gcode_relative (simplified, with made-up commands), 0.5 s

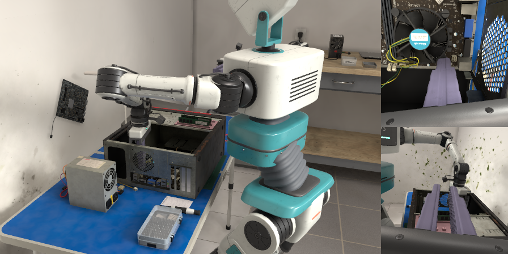R 445 -224 354, -23 97 0, 97 23 0, 16. L 437 227 67, -1 0 -100, -55 83 0, 0. Base. Camera -555 1032 739, 63 -68 -38, -73 -68 1

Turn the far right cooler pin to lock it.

T2 G91 G1 X4.2 Y-7.1 Z32.3 A0.2 B-0.2 C14.3 S0.5
